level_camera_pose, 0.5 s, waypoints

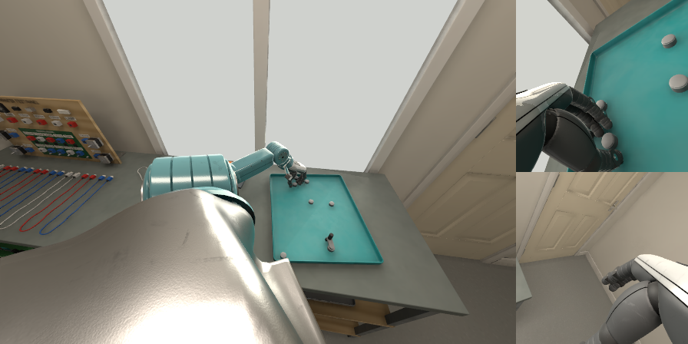R 408 72 -62, 0 100 0, 95 0 32, 96, tips 15 -12 123, 21 106 124, 4 106 125. L 169 559 551, 0 100 0, -88 0 -47, 29, tips 16 -25 125, 24 -69 125, 6 -68 125. Base. Head 71 42. Camera 577, 0 66 75, 100 0 0
R602518234500600500595500532096t500500500i500500500m500500500 L542640388500600500412500453029t500500500i500500500m500500500 B500500500 E500500

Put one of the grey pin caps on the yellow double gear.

L542640388500600500412500453001t501480496i499512498m499512497
